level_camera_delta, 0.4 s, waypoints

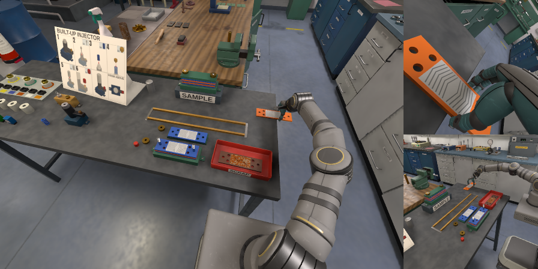R 402 638 624, 1 100 0, 21 0 98, 51, tips 13 8 105, 18 72 106, 3 72 105. Base. Head 13 52. Camera 647, 0 79 61, 100 0 0

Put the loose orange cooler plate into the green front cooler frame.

R493485499500501501486t502530494i500479497m500487498 B500500500 E501500
